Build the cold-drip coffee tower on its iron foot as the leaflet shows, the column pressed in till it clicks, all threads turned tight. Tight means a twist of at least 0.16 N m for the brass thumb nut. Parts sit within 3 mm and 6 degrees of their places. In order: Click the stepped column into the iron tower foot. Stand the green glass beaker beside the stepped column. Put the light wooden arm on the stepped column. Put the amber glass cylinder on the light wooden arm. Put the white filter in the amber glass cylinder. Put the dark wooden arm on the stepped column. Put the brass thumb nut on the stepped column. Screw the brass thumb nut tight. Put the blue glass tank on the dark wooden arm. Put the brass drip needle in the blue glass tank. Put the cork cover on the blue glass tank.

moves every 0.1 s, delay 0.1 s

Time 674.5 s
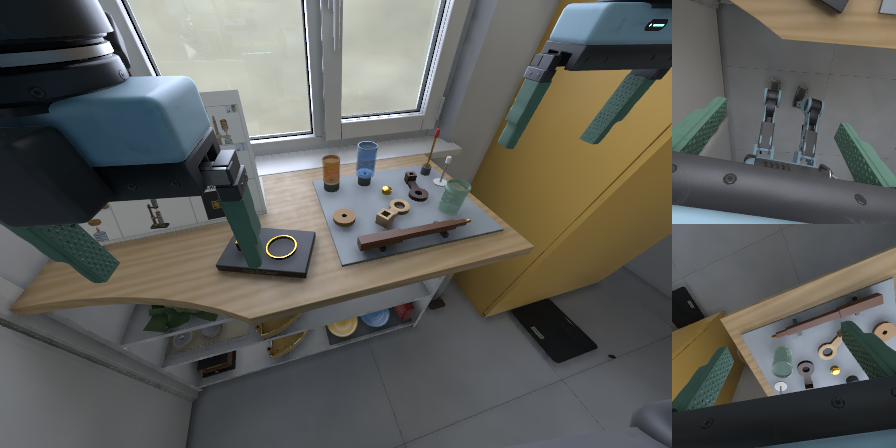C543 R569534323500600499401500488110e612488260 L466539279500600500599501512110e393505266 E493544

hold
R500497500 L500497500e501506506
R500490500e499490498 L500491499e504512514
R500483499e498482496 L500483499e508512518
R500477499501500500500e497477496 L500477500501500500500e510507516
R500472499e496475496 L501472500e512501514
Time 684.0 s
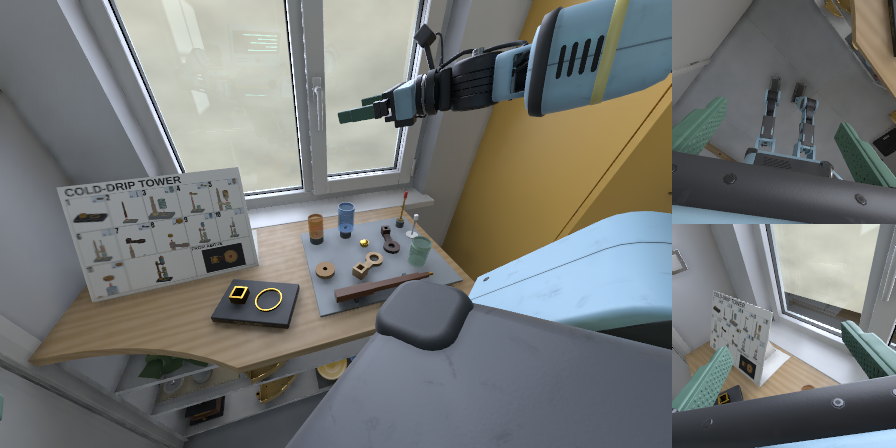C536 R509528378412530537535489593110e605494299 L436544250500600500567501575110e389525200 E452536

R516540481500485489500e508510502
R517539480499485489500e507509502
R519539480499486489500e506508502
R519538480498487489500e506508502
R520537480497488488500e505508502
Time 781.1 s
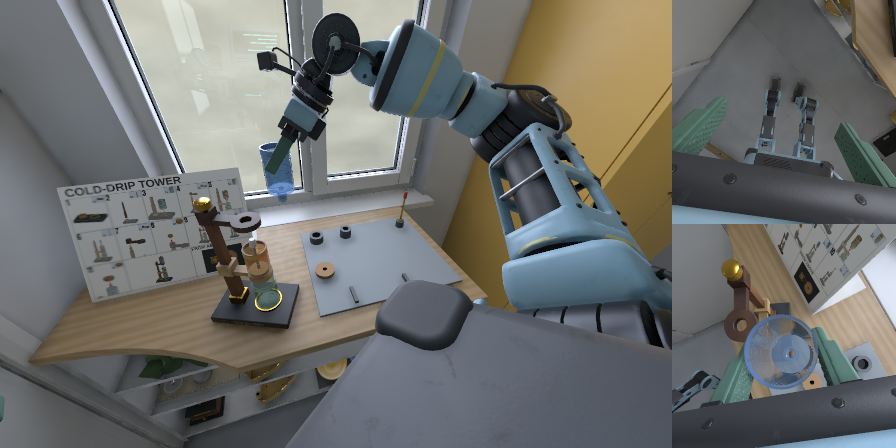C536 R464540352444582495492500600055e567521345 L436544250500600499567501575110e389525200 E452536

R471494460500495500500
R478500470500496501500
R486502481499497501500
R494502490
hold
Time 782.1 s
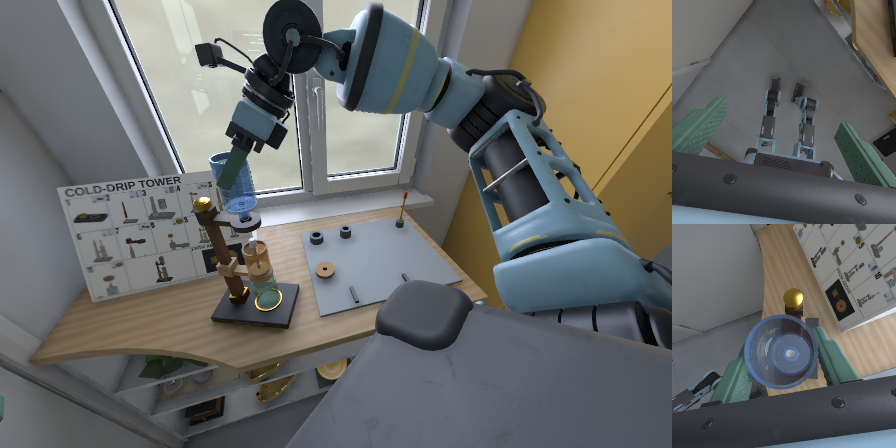C536 R454543338443582491485500599055e559519346 L436544250500600499567501575110e389525200 E452536

R500512501
R500515501
R499514501e501503501
R499509501e501500500
R499504500
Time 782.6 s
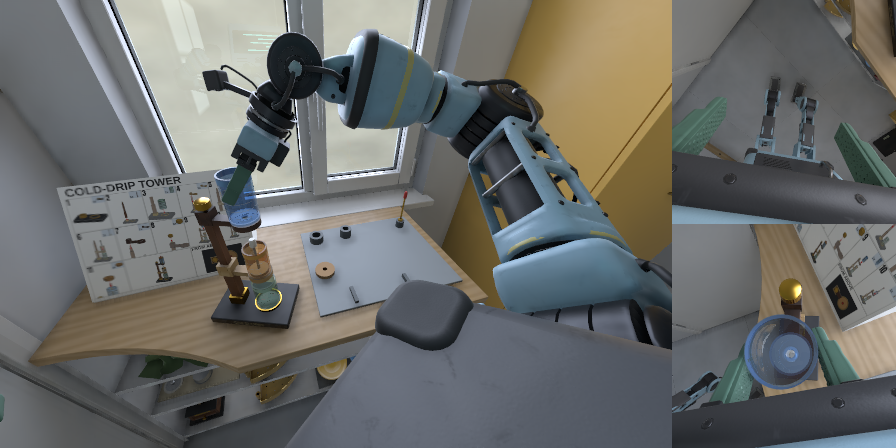C536 R454549338443582491485500599055e560521347 L435544250500600499567501575110e389525200 E452536

hold
hold
hold
R499501500500500500519
hold
hold
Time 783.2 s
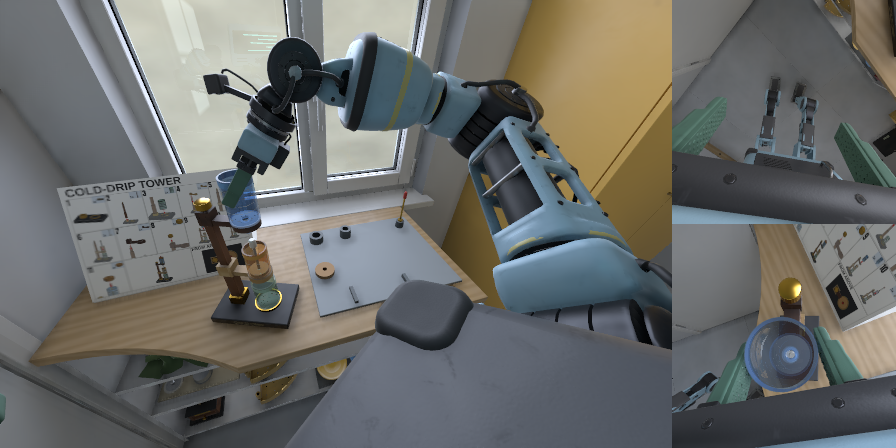C536 R453549338443582491485500599074e560521347 L435544250500600499567501575110e389525200 E452536

hold
R504495501
R510486501
R517477503
R523470504
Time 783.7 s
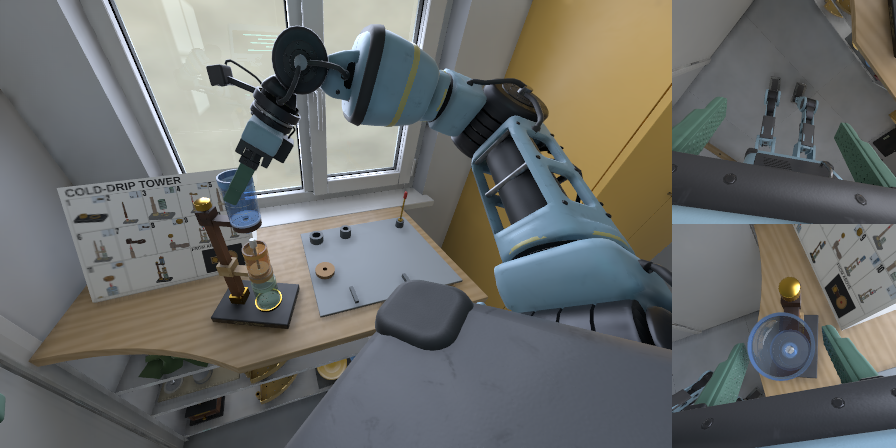C536 R457544339443582492485500599074e563520346 L435544250500600499567501575110e389525200 E452536

R529475510500504500496e519506498
R536491520499512500500e527517499
R541508530499518500495e535525498
R543518534500521501500
R544524536500523501495
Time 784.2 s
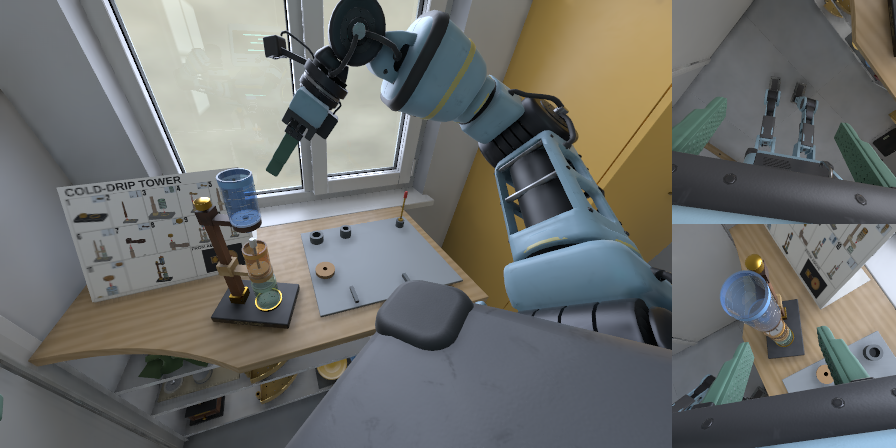C536 R477541351442581505510500600065e579529344 L436544250500600500567501575110e389525200 E452536

R544525536500523501500
R544525537501524500495
R544524537501524500500
R544524536500523501495
R545525536500523501500
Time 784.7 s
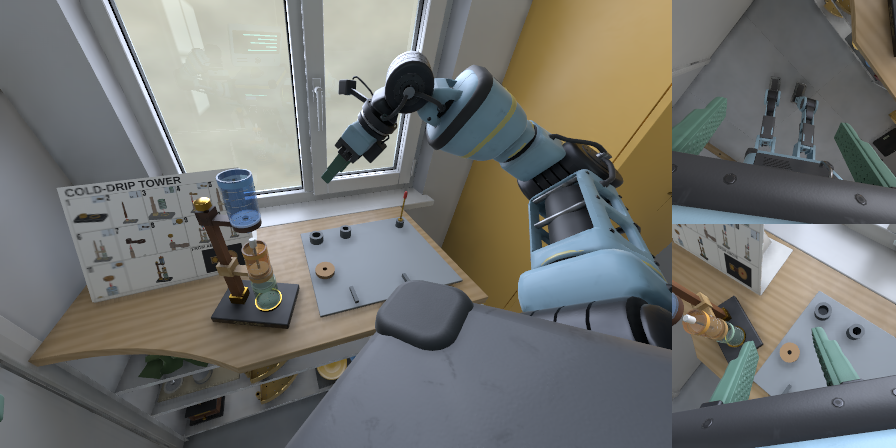C536 R501555371448580531552500586050e598543337 L436544250500600499567501575110e389525200 E452536

R546525536501523500495
R546524536501523500500
R546524536501524500495e516516484
R546524536501524500500e512515486
R546524535501523500500e511512488
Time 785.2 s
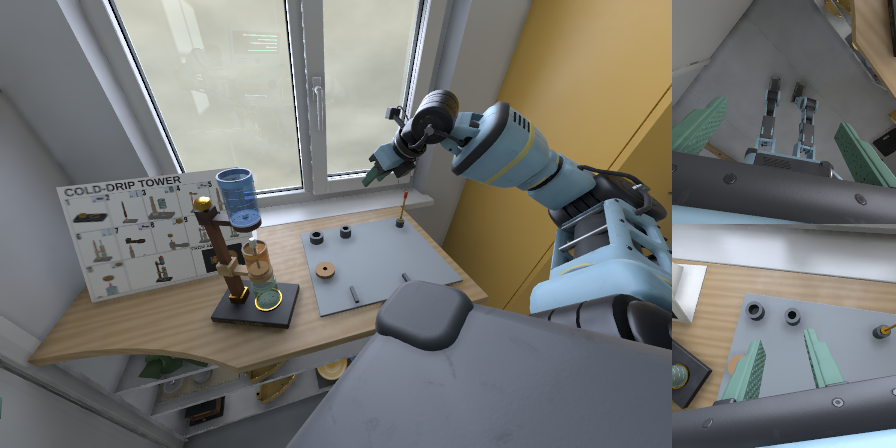C536 R527568390466579551584500555040e609552328 L436544250500600499567501575110e390525200 E452536

R547524535501523500500e510507489
R548526535501524500500e508505491
R547525535501524500500e505504494
R542525533501522500497e500503499
R534525531501521500500
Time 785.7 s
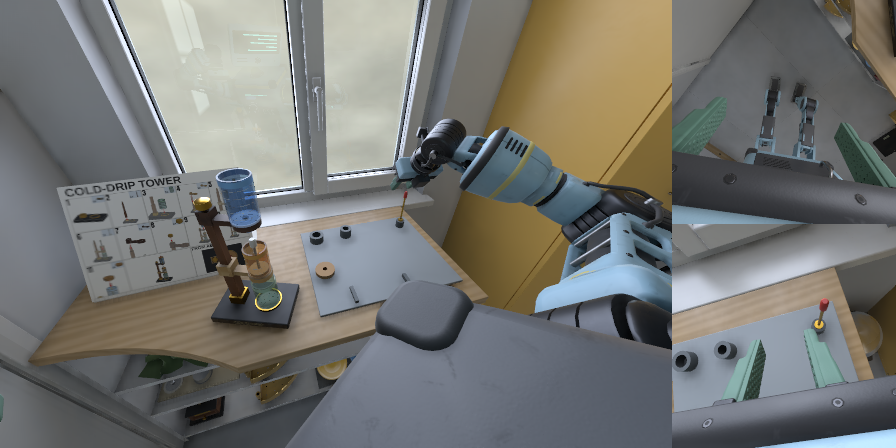C536 R552582410491578562599500514040e612555324 L435544250500600499567501575110e389525200 E452536

R522523525501517500500
R511519518501512499500
R503510510501507499500
R500504504
hold
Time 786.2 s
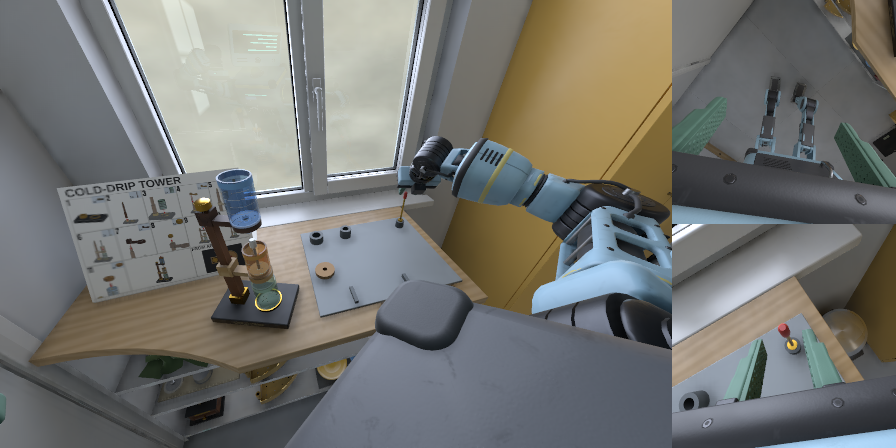C536 R559590418504577564600499494037e609553327 L435544250500600499567501575110e389525200 E452536

hold
hold
R500505504
R500511509500500501494
R501514511
R501513511
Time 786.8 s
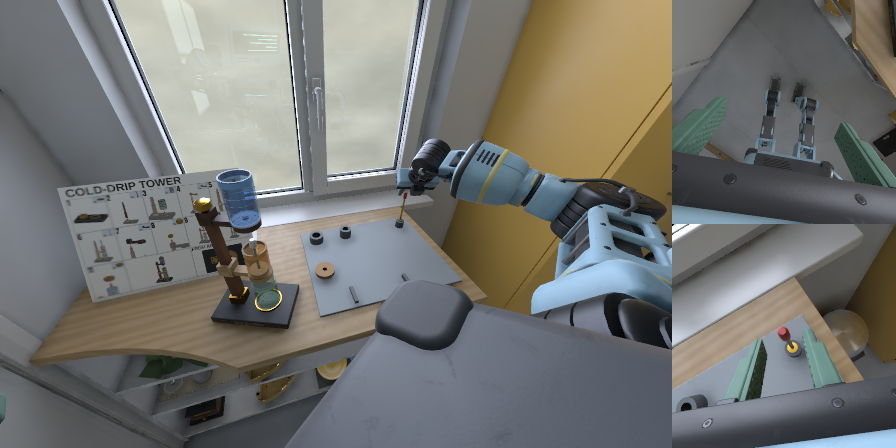C536 R559594421504577563600500494031e608553328 L435544250500600499567501575110e389525200 E452536

R501510510501500500494
R500508507
R500505504500500500494
hold
R500500500500500500494
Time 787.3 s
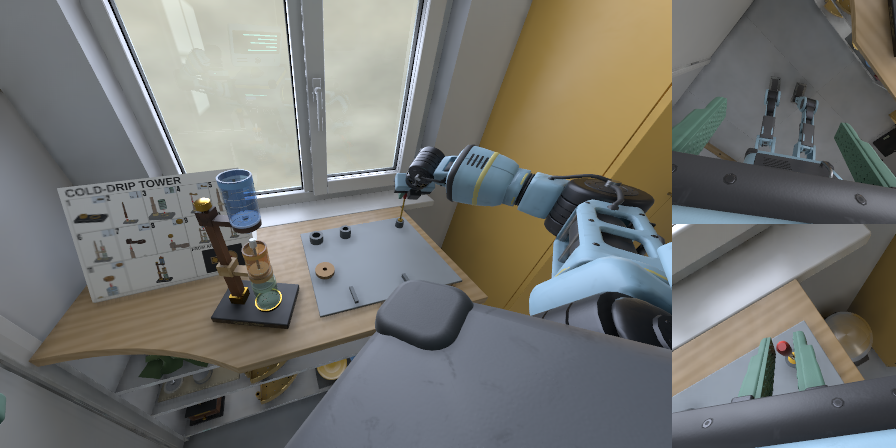C536 R559598425504577564600500494019e606552330 L435544250500600499567501575110e389525200 E452536

hold
R500500500500500500496
hold
R500500500500500500497
hold
R500500500500500500497
R500498500500500500497
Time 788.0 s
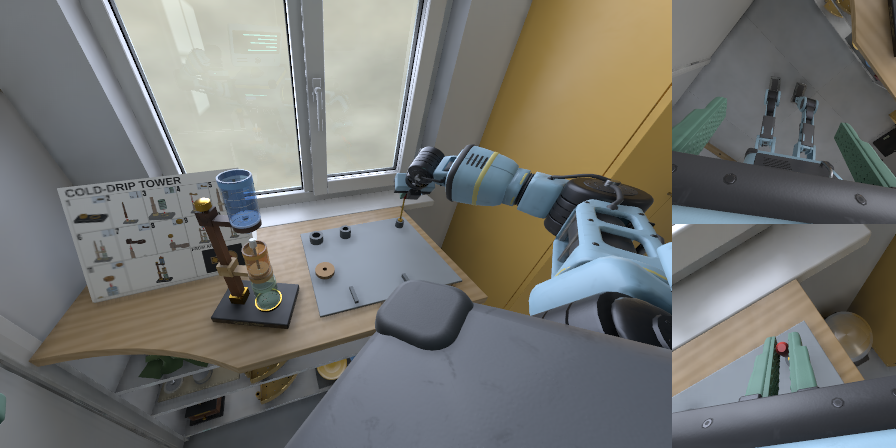C536 R559598425504577564600500495011e606552330 L435544250500600499567501575110e389525200 E452536

R500489500500500500497
R500478499500499500497
R497469497500497500497
R492464494500493500497
R479462484500487500497
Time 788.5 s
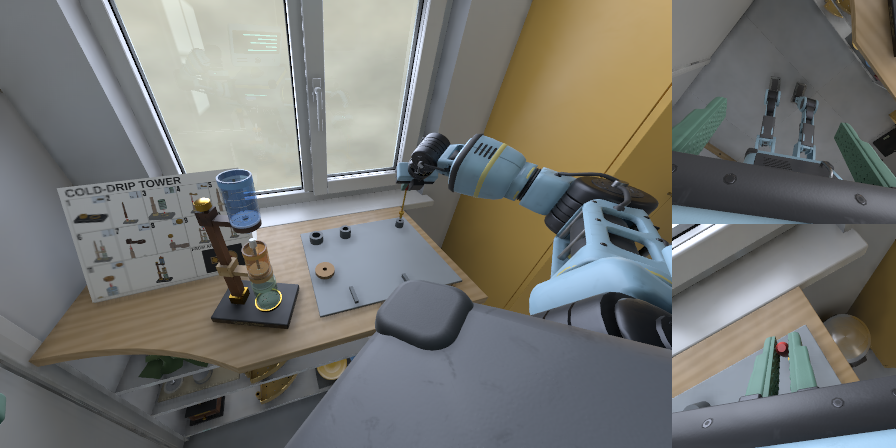C536 R557585423500577564600500500011e607551330 L435544250500600499567501575110e389525200 E452536

R465463474500483500497e500503498
R459463469500481500497
R457463468500480500497
R457464468500479500497
R457464467500479500497
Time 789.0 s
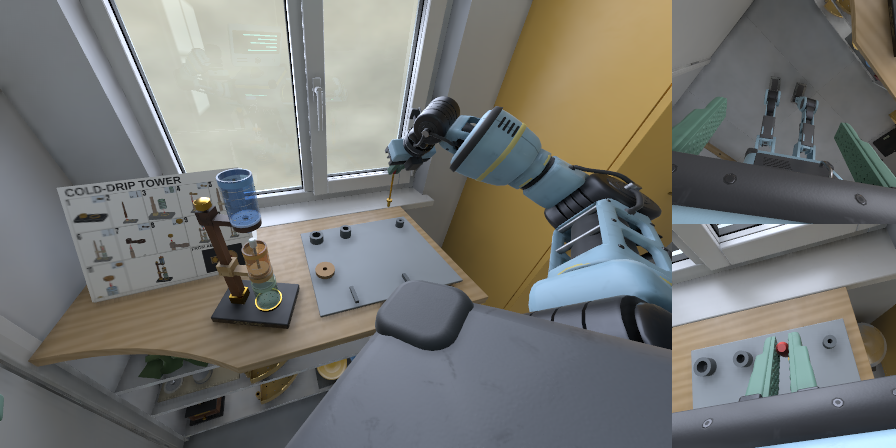C536 R536564407478577560594500535011e606550330 L436544250500600499567501575110e389525200 E452536

R457464466500480500497
R457463466500480500497
R458463467499480500497
R458464466499479500497
R458463466500479501497
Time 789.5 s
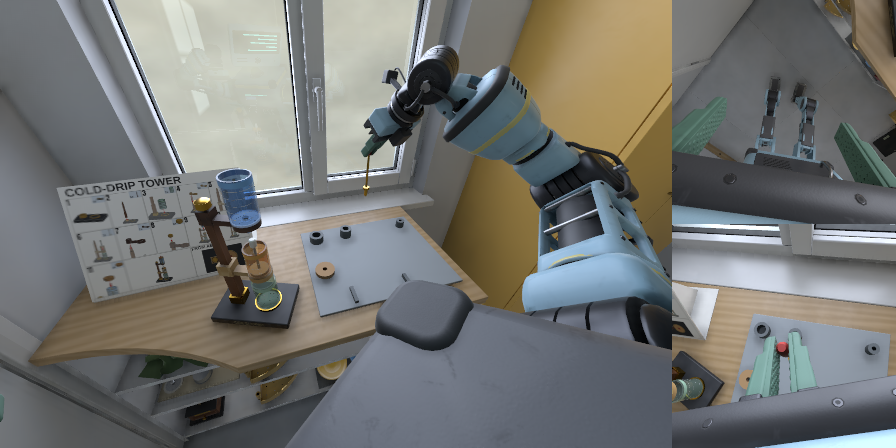C536 R513545389457577547574500567011e598542337 L436544250500600499567501575110e389525200 E452536

R458463466500480501497
R459464466500480500497
R459464465500480500497
R459463465500480500497
R459463465500479500497
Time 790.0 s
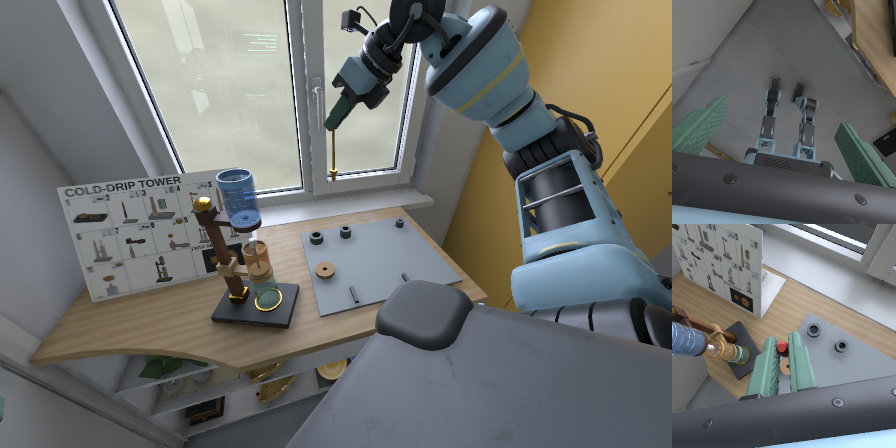C536 R491525370443577528543500590011e582530343 L436544250500600499567501575110e389525200 E452536

R460464466500480500497
R460465465500480500497
R458470463500479501497e462475501
R456476461500479501497e461477499
R458486462500481500497e462484499
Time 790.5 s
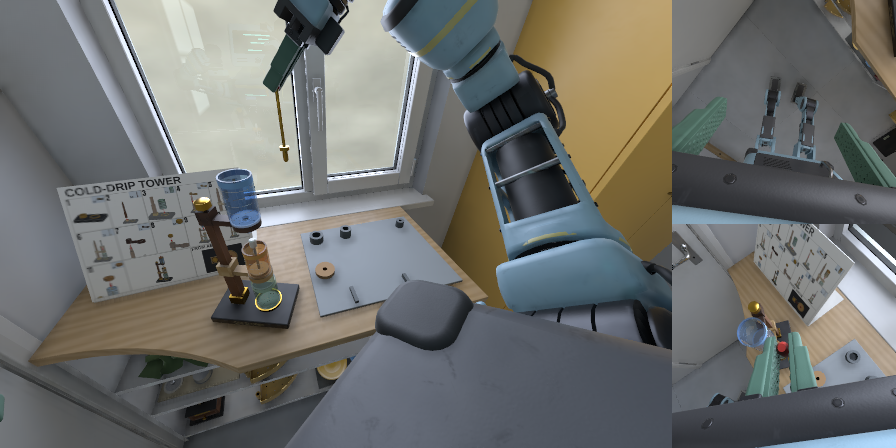C536 R466507348436577501502500600011e561516345 L435544250500600499567501575110e389525200 E452536

R462496466500483500497e467491499
R471501476500487500497e477496499
R483502485500492500497
R493501493500497501497
R498501498499499501497
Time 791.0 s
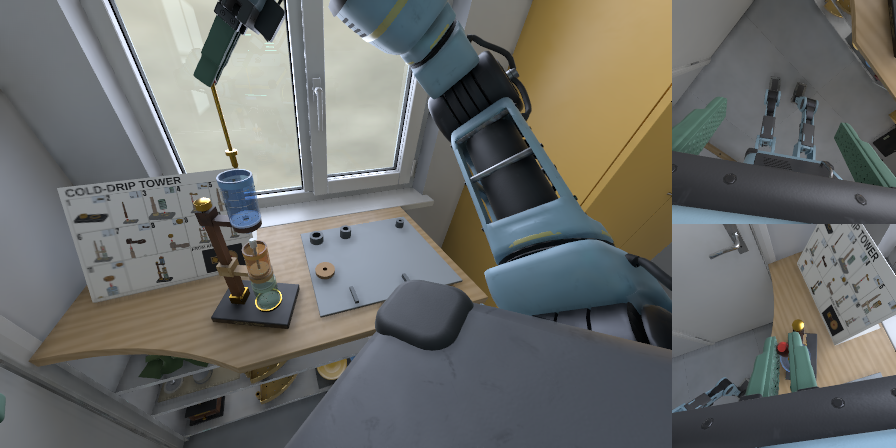C536 R455507338437577490485500599011e549514345 L435544250500600499567501575110e389525200 E452536

R500500500499500500497
R500500501500500500497
R500502501501500500497
R500509500500500501497
R500518501500500502497
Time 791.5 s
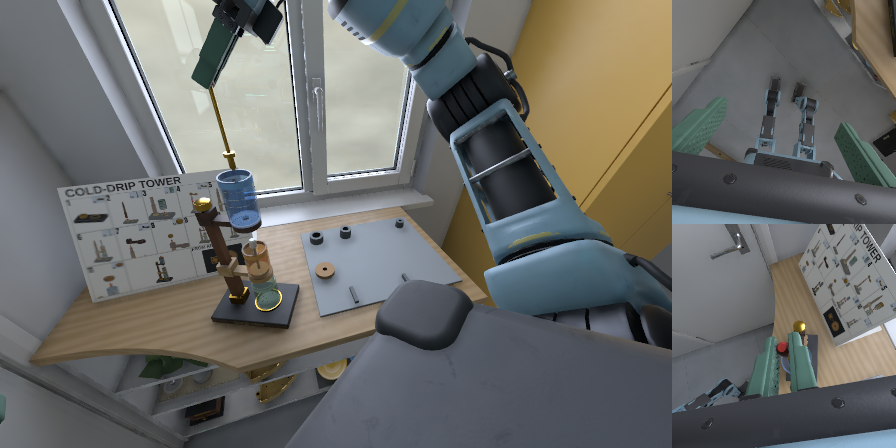C536 R455509338437577490485501599011e550515345 L435544250500600499567501575110e389525200 E452536

R500524502500500502497
R500528501500500501504
R499530500500500501500
R499531500
R500529500
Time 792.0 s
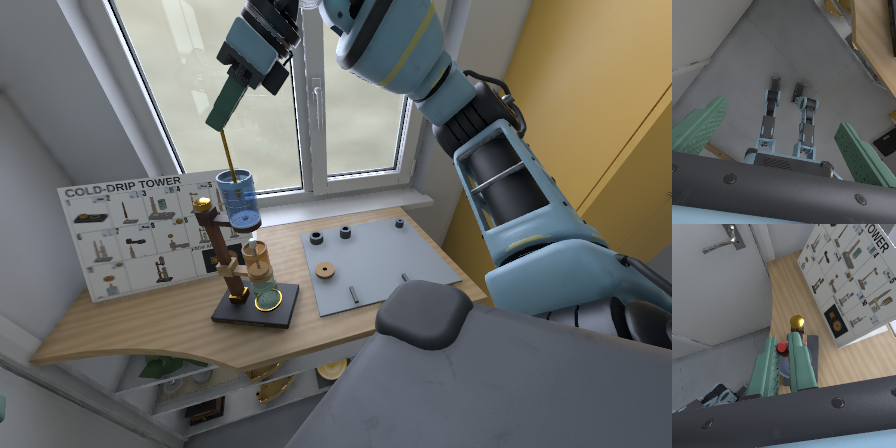C536 R454526338435575490485500599011e556524348 L435544250500600499567501575110e389525200 E452536

R500524501
R499517501
R499511500e504502500
R500511500
R500512500
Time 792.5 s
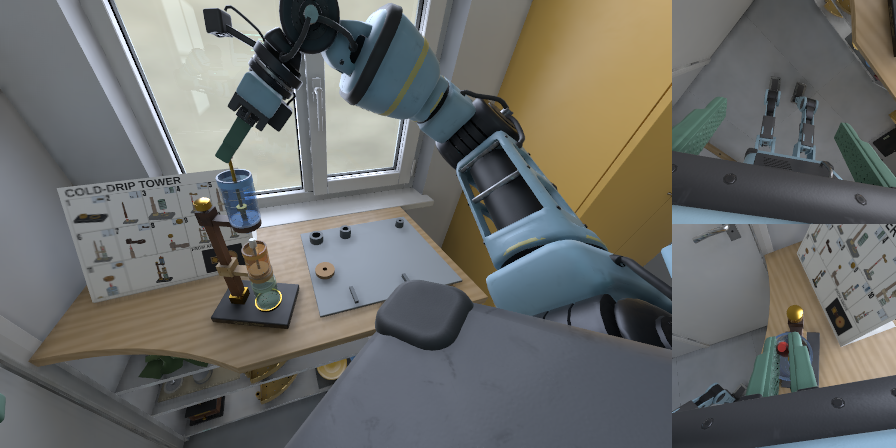C536 R454534339435575490485500599011e558527349 L435544250500600499567501575110e389525200 E452536

R499512500
R498509499
R499505499
hold
R499501500
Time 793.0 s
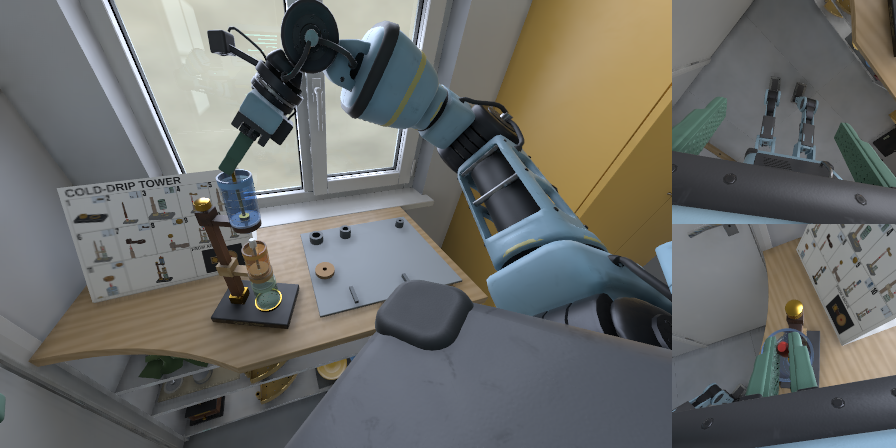C536 R454537338435575490485500599011e559529349 L435544250500600499567501575110e389525200 E452536

hold
R499501500500500500519
hold
hold
hold
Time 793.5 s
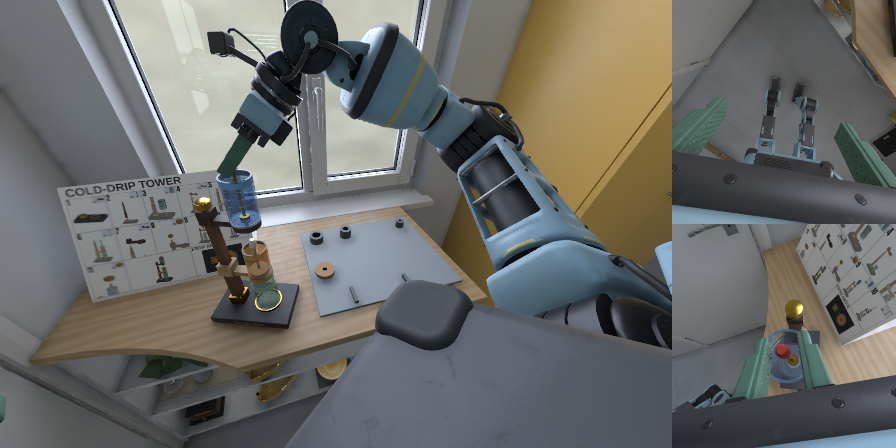C536 R454538338435575490485500599030e559529349 L435544250500600499567501575110e389525200 E452536

R502498500
R508492501
R515485503500500500504
R524487506500500499500
R530497509500501498510
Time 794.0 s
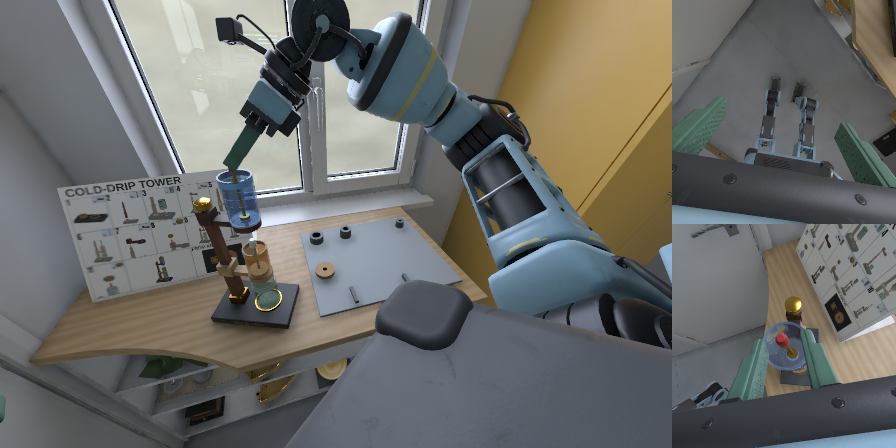C536 R462533340435576490485500599040e563529349 L435544250500600499567501575110e389525200 E452536

R529521513500501496500
R524543516501502495510
R522554517501502495500
R522554516500502495509e528518493
R523554516500502495500e527516493
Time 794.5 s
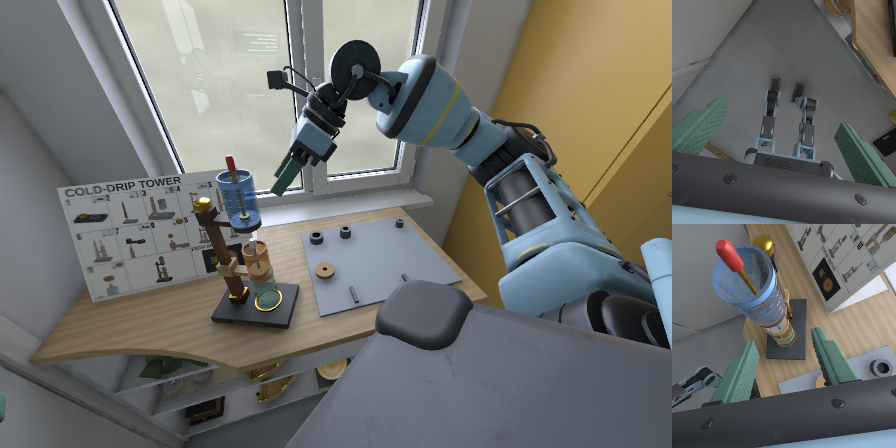C536 R474554347441581493488500599064e578538346 L435544250500600499567501575110e389525200 E452536

R523554516501502495510e524516492
R522554516501502495500e521514492
R522555516500502495509
R523553515500502495500
R523554516500502495500
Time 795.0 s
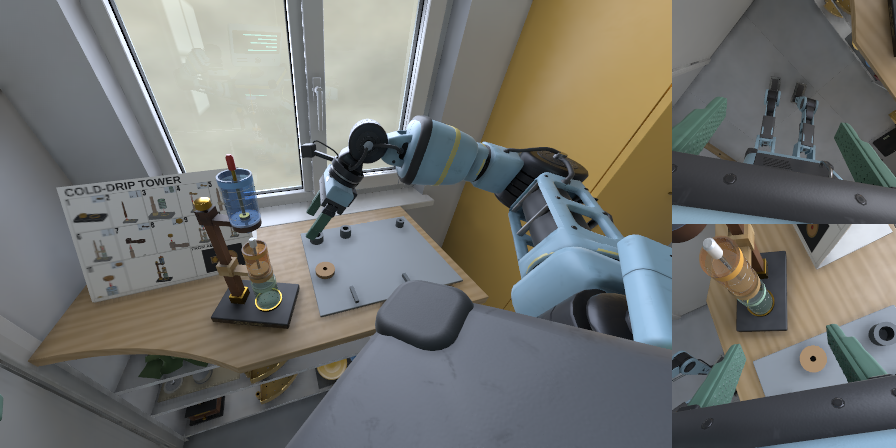C536 R488586357449586496492500600083e590546342 L436544250500600499567501575110e390525200 E452536

R523555516501502495500
R521553516501503495500
R515549513500503495500
R508545509500502495500
R501534505
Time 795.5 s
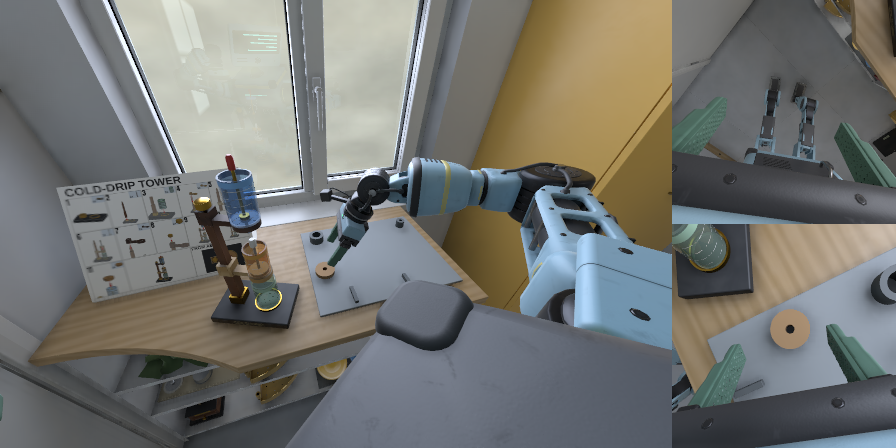C536 R496611363457590498496501600083e592550340 L436544250500600499567501575110e389525200 E452536

R497520502500501498500
R497509500
hold
hold
hold
R497506500
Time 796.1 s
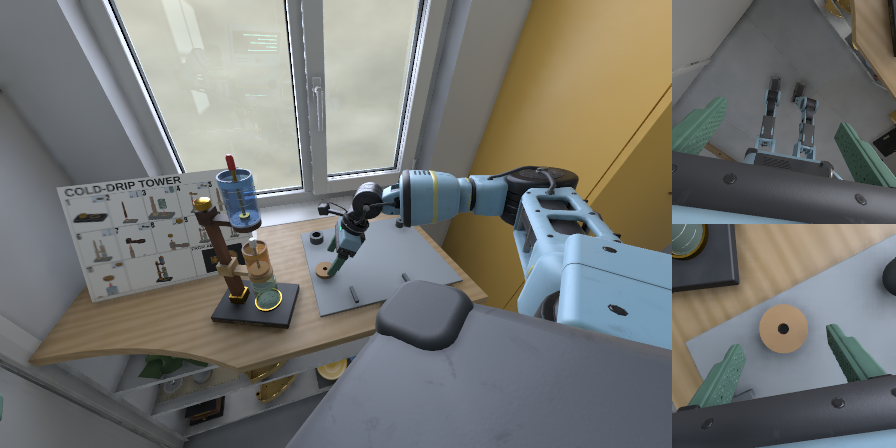C536 R495617364458591498497501600083e590551342 L436544250500600499567501575110e389525200 E452536

R494513500500499500494
R493516500
R493515500500500500494e490500505
R494514500
R495510500501500500494
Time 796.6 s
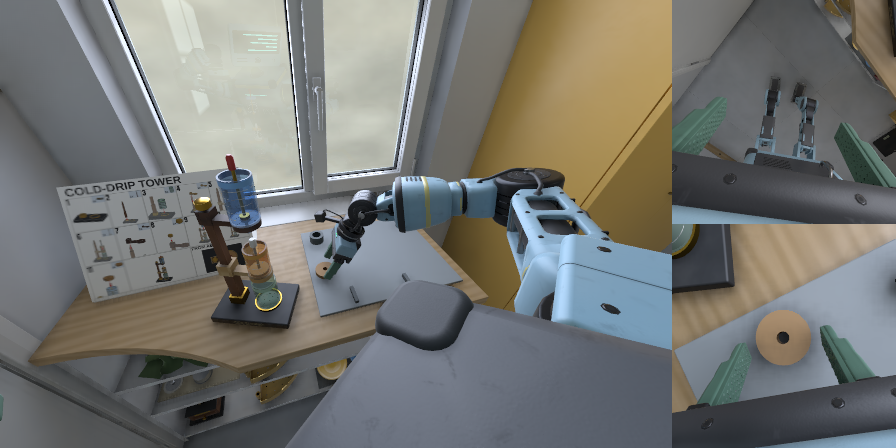C536 R492624364458591498496501600071e585552344 L436544250500600499567501575110e389525200 E452536

R498506499
R499501500500500500494
hold
R500500500500500500494
hold
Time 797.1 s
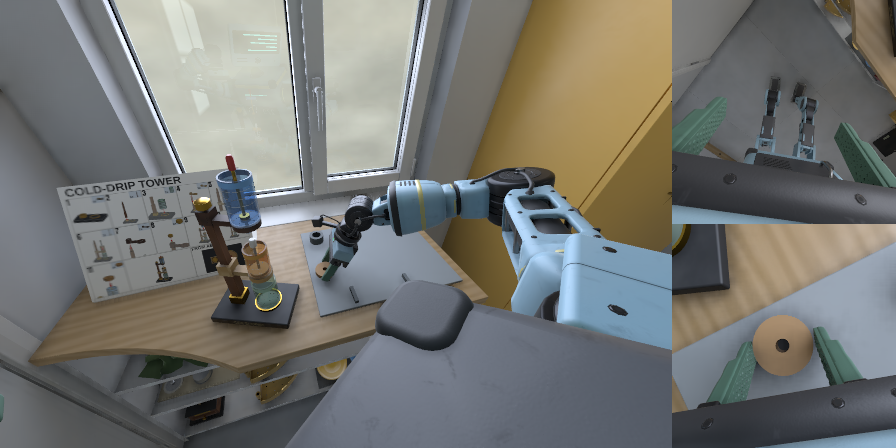C536 R491626364458591498496500600056e584553344 L436544250500600499567501575110e389525200 E452536

R500500499500500500494
hold
R500498500
R500490500
R498479499
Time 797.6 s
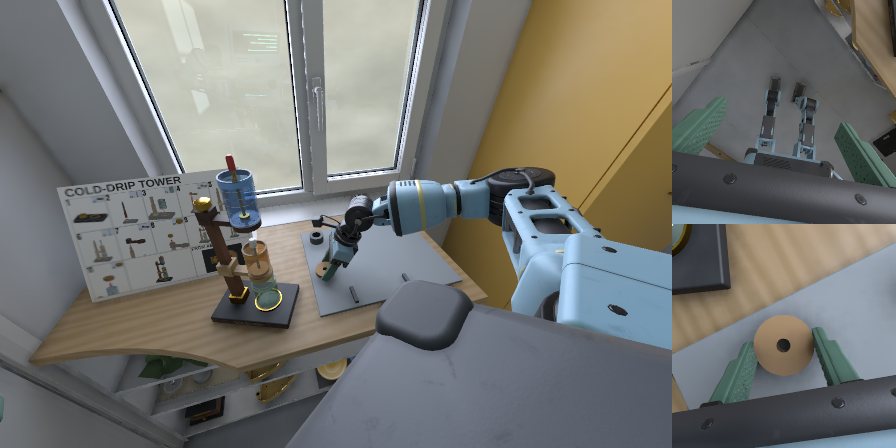C536 R491625363458591498496500600056e585552344 L436544250500600499567501575110e389525200 E452536

R494464495500501500500
R491452493500502500500
R489447492
R488445492499502500500
R488444491499502500500
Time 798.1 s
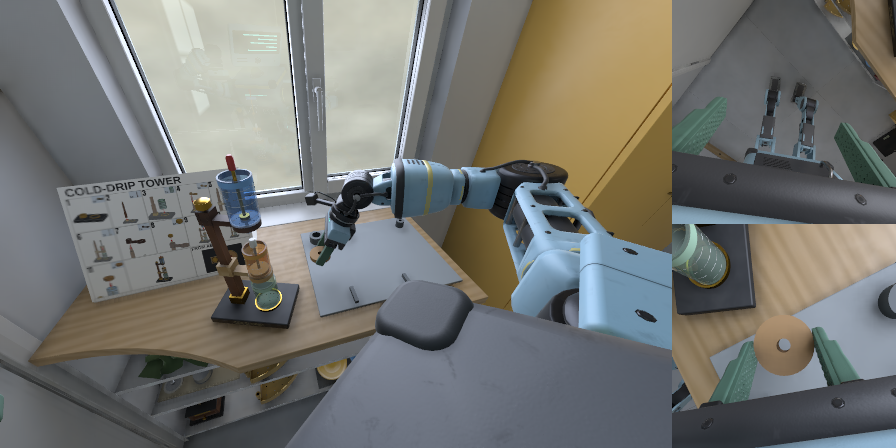C536 R487602360458591499498500600056e584548344 L436544250500600499567501575110e389525200 E452536

R488445491500502500500e488484505
R488445491500502500500
R489445492500502500500
R489445492500502499500
R488444492500502500500
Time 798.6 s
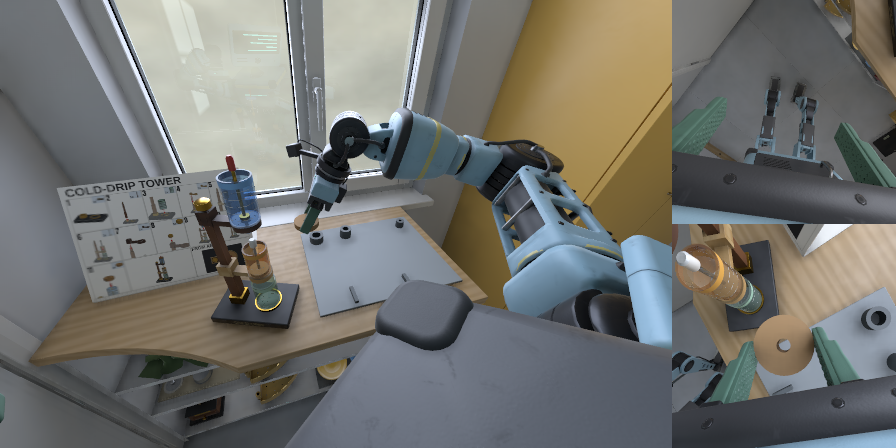C536 R480569356458591501503500600056e576539347 L435544250500600499567501575110e389525200 E452536

R488445491500502500500e477476503
R488445491500502500500e476475502
R488445491500502500500e476473500
R487446490500502500500
R481450486500502500500
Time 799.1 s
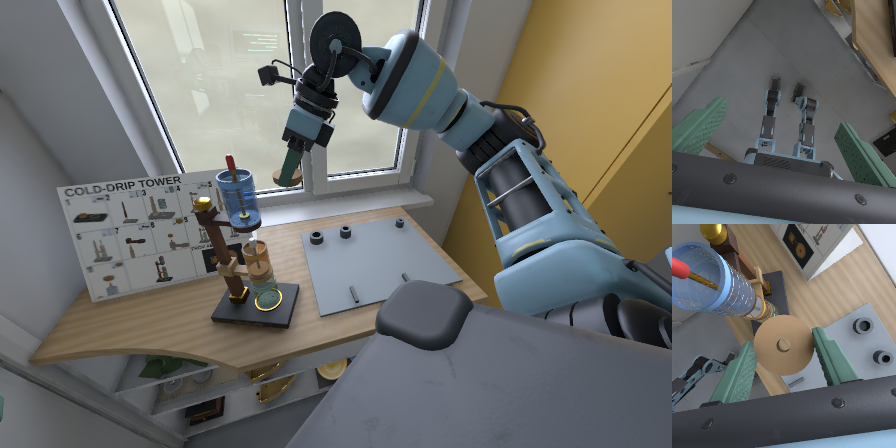C536 R474541351458591502507500600056e563526348 L436544250500600499567501575110e389525200 E452536

R474459481500502500500
R468474477500502500500
R467489476500502500500
R475499482
R484501489500501501500
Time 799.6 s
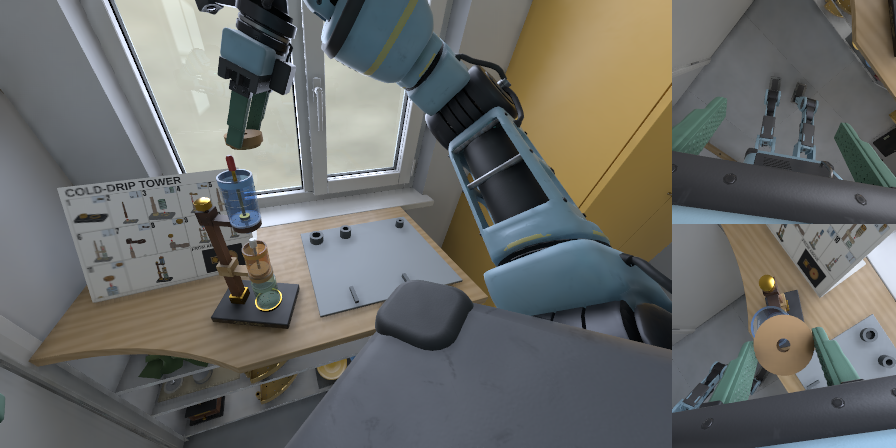C536 R458526340459591504510500599056e546516346 L436544250500600499567501575110e390525200 E452536

R493502495
hold
hold
hold
R500503500500500501500
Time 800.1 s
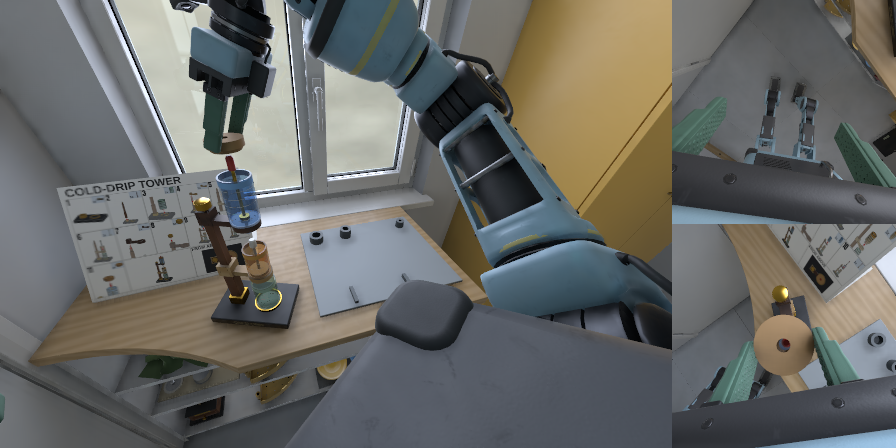C536 R456527338458591504511501599056e545516345 L435544250500600499567501574110e389525200 E452536

R500506500500500502500
R501508501
R501509500
R499512500e505503501
R499516500
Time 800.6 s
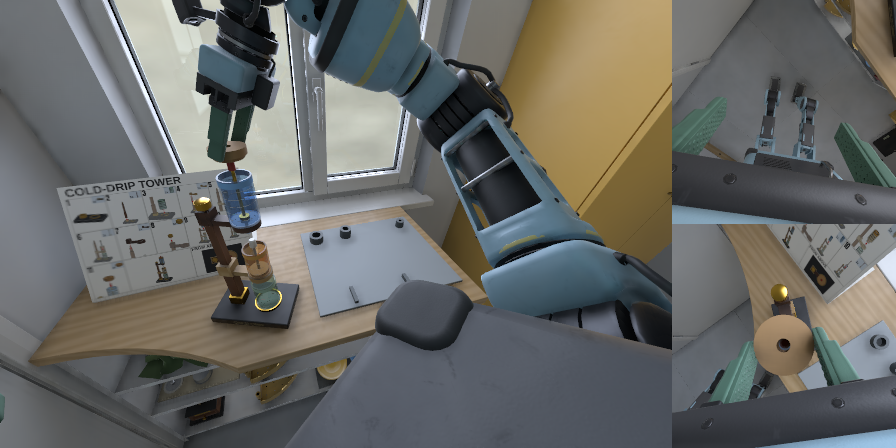C536 R456532338457590504511501599056e547518346 L436544250500600499567501575110e390525200 E452536

R500517500
R499516500
R498513500
R498509500
R499504500
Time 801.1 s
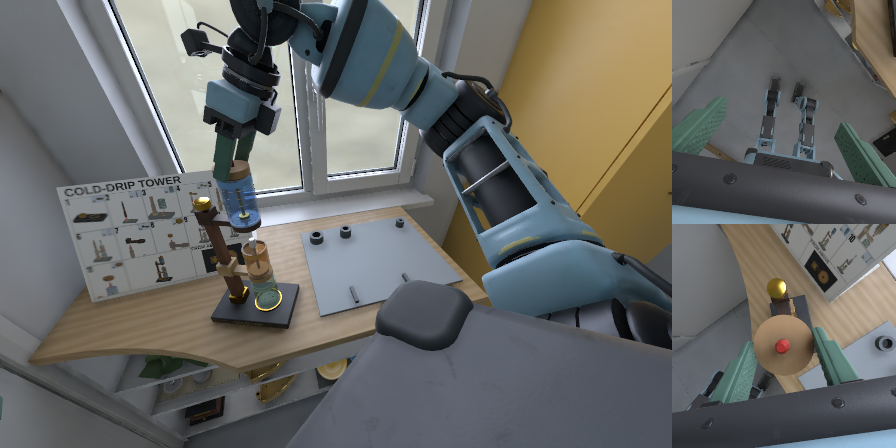C536 R456539338457590504511501599056e549521347 L436544250500600499567501575110e390525200 E452536

hold
hold
R499501500500500500519
hold
hold
hold
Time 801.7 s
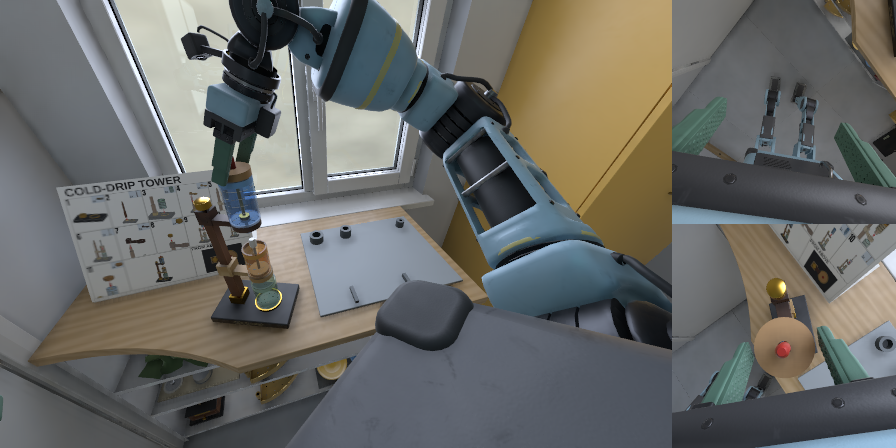C536 R455539338457590504511501599075e549521347 L436544250500600499567501575110e390525200 E452536

R501499500
R504492499
R509483498
R518477495
R527476492
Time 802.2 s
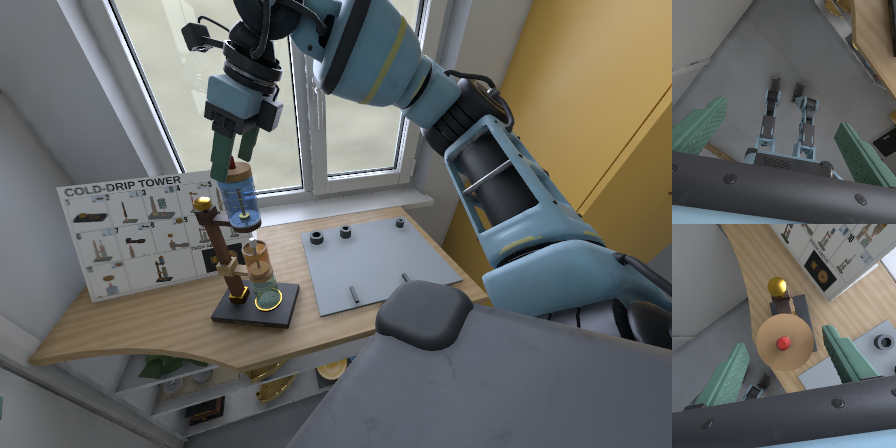C536 R460533337457590504511501599075e551519347 L436544250500600499567501575110e390525200 E452536

R537482485
R545490480e534500497
R548495477e538503496
R548496477e535505495
R543497479e530506495
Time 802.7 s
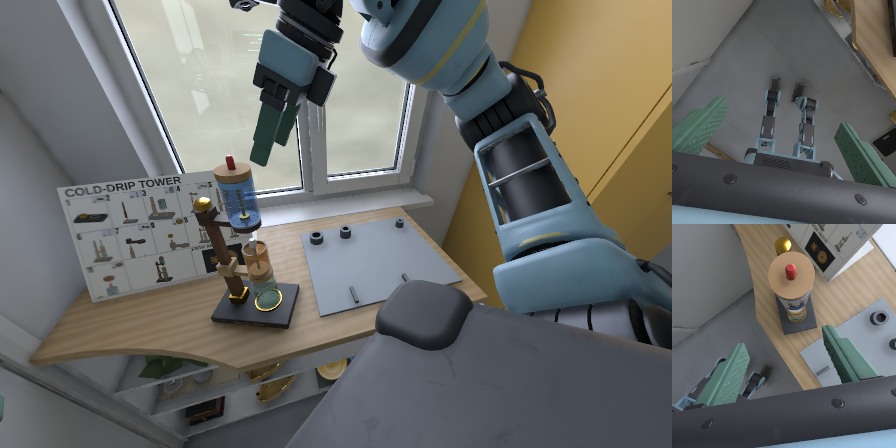C536 R480527328456590505511500599075e568520345 L435544250500600499567501575110e389525200 E452536

R536497483e525505495
R525498488
R516499492
R508500496
hold
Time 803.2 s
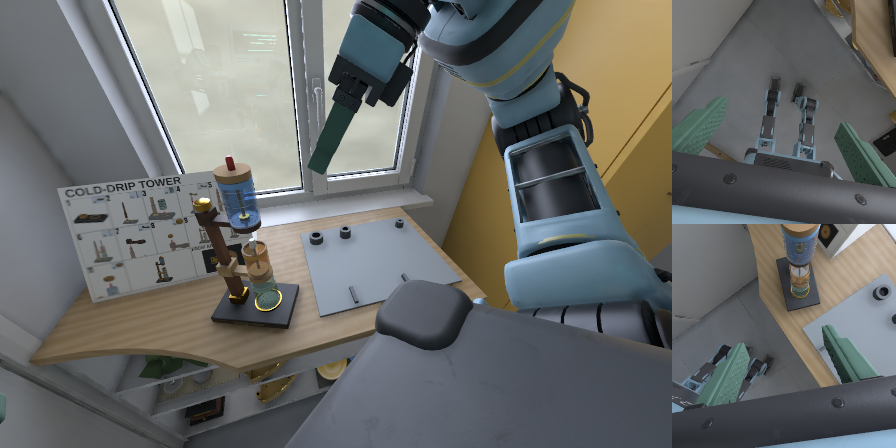C536 R495526321457590505511500599075e577522343 L435545250500600499567501575110e389525200 E452536

hold
hold
hold
hold
hold
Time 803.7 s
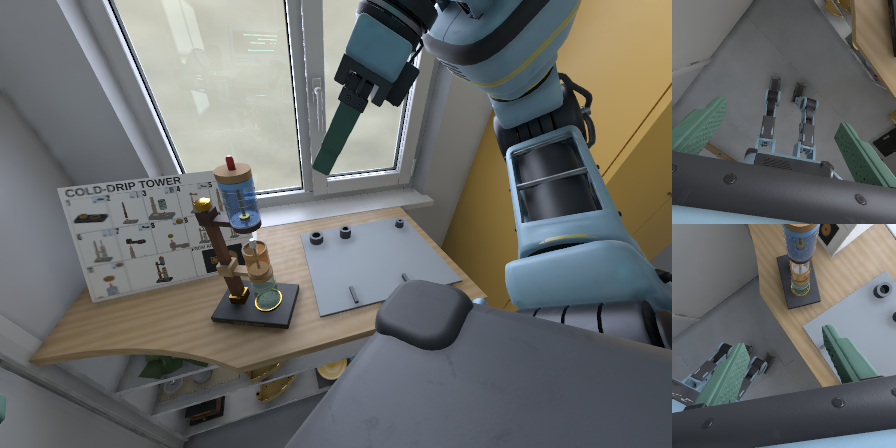C536 R496526321457590504511500599075e577522343 L435544250500600499567501575110e389525200 E452536

hold
hold
hold
hold
hold
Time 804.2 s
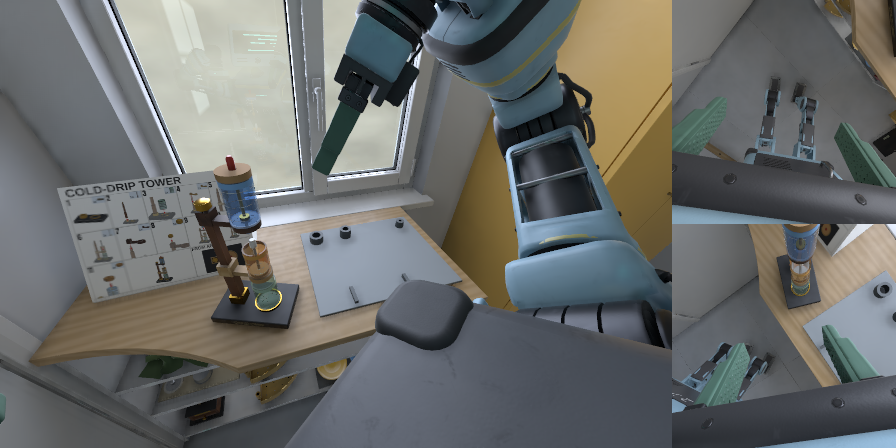C536 R496526321457590504511501599075e577522343 L435544250500600499567501575110e389525200 E452536

done
